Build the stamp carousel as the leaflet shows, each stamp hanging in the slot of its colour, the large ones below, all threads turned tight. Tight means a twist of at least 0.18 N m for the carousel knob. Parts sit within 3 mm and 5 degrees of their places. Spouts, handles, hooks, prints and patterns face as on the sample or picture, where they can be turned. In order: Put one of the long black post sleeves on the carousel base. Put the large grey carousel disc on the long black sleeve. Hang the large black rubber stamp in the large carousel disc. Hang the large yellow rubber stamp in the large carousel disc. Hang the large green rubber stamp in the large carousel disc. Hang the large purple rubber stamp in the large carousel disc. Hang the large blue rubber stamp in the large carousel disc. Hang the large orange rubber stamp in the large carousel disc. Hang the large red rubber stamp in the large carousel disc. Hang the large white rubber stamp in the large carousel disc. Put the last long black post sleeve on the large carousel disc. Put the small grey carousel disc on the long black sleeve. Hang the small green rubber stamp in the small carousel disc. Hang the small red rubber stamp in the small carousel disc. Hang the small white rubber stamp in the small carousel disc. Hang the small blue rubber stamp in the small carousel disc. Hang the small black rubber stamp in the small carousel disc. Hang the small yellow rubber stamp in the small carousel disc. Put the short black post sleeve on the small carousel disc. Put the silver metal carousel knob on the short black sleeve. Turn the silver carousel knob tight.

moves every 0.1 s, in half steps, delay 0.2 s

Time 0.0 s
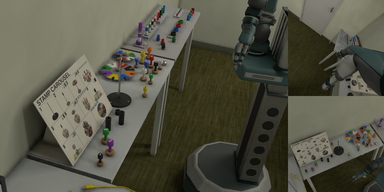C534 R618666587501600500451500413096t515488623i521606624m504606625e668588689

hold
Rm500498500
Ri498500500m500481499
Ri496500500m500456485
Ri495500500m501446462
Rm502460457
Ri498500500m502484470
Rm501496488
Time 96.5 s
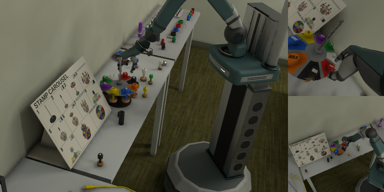C534 R497731658498600500400498499028t515517624i515577626m507543570e574605663

R554516575501516498500
R558512581501518498500
R559514585501520498500
R559518585501522498500
R556516582501522498500
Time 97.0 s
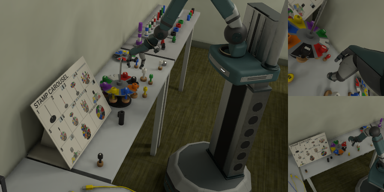C534 R510735676499600500401499514029t515516624i515577626m507544574e578603671

R552512575501520498500
R536512556501514498500
R522516533501508498500
R510512517
hold
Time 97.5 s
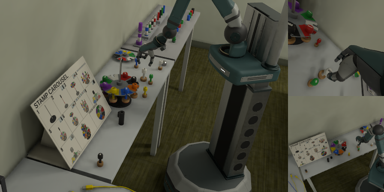C534 R521739692500600500404500528029t515516624i515577626m507544574e579603679

hold
hold
R499516502t500505500i500495500
R500530500
R500538500t500505500i500494500
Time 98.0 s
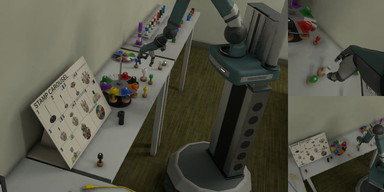C534 R521740693500600500404500529027t515517624i515576626m507544574e578604679

R500538500t500504500i500494500
R500534500t500504500i500494500
R500526500t500504500i500494500
R500514500t500504500i500494500
Rt500505500i500494500
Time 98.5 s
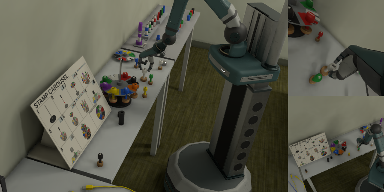C534 R521749692500600500404500529016t515524624i515567626m507544574e571611681

Rt500502499i500497499
Rt500506499i501494498m499500499
R500498500t501510498i502490497m500500497
R495482496t501511497
R484466491500498500500t501512497i502489497m500500497
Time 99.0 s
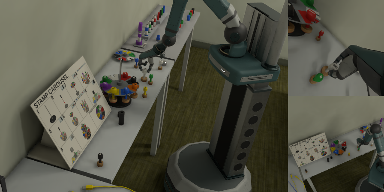C534 R521750692500600500404500529013t515526625i515564625m506544573e570611682

R460456478500492500500m500500497
R438456464500488500500m500500497
R422458453500484500500m500500497
R417460449500484500500
R413460448500486500500m500500497
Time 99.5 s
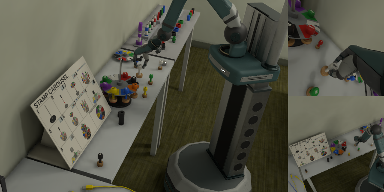C534 R510740686500600500402500521013t515526624i516564626m507544568e574607676

R411464446499486502500
R410472443499486502500m500500497
R409480445500488500500
R417494448500488500500
R426508452499490502500m500501499
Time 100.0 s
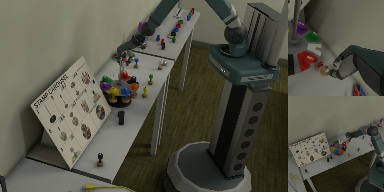C534 R486731673501600500400501508013t515526624i516564626m507544564e570610669

R448522463499494502500
R468528472499496502500
R487520486
R495506495
hold
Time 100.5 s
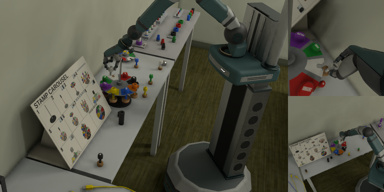C534 R474736664500600500400500503013t515526624i516564626m507545563e562618666

hold
R508498488501496502500
R513498477501492502500
R517500469502492501500
R515502469500494500500
R515504469500494500500
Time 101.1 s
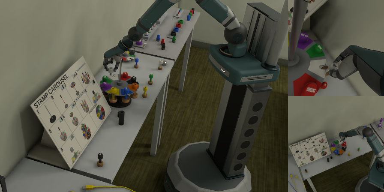C534 R476736661499600501400499499013t515526624i516564626m507545563e563617664

R514504473500494500500
R509506482
R505510489
R502508494
hold
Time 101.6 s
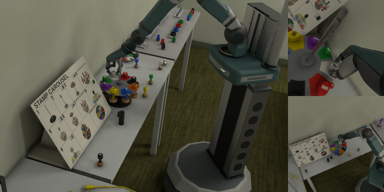C534 R479737655499600501400499495013t515526624i516564626m507545563e563616662

Rt502511498i501489497
hold
Rt502508499i501491498
Rt500503499i500497499
R500498500t499499500i500501500
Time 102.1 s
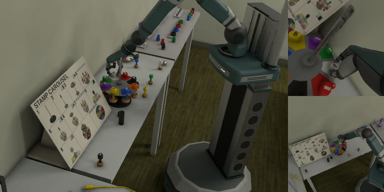C534 R479738654499600501400499495013t516526624i516564626m507545563e563616661

Rt499497500i500503500
R501494498t500495500i501505500
R502480499t500490500i501511500m500499505
R507466498t500494500i500509500m500499506
R527464493498502501500m500500506
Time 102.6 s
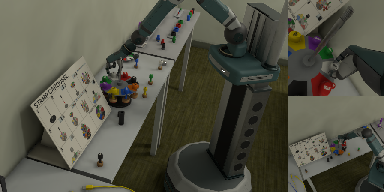C534 R479737654499600501400499495020t515522625i516569626m507545563e564615661

R552470484494504500500i499501500m500500506
R577480472489508501500m500500505
R592492462484510504500
R590498445480512505500m500500502
R578498431476512504500
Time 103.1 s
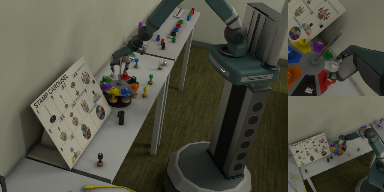C534 R491729650497600495400497499028t515517625i515576626m507544573e574606660

R550496412472512503500
R524496401468512501500
R501502392469510500500
R485508390471508500500
R474518393473506499500
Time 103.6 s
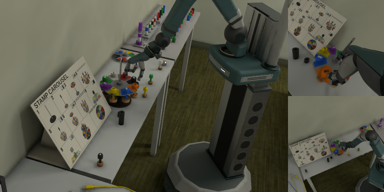C534 R505728629492596472401495511028t515517625i515576626m507544574e578604652

R469530398476506497500
R467544403480504498500
R471554413484500500500
R479552434
R487542457496498501500
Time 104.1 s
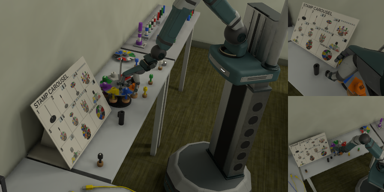C534 R498736602492588454401499517028t515517625i515576626m507544574e569615639

R495524480
hold
R500500500500500500500
hold
hold
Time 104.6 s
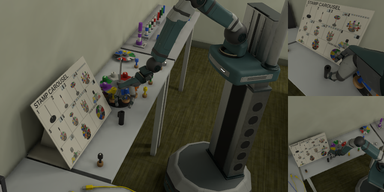C534 R496743594492587451401500516028t515517625i515576626m507544574e566621635

R500512494t500506500i500494500
R497526487500498500500
R497534482500496500500t500505500i500494500
R497532481t500505500i500494500
R499526483t500504500i500494500
R499522487500498500500t500505500i500493500
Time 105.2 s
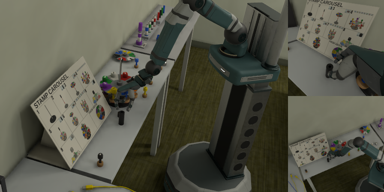C534 R495748591493587451401500514019t515523625i515570626m507544574e563626633

R500514494t499505500i500493500
Rt500505500i501493500
R500500500t500503499i501496499
Rt500507498i501493497m500500498
R498498499t500511497i501489496m500500497
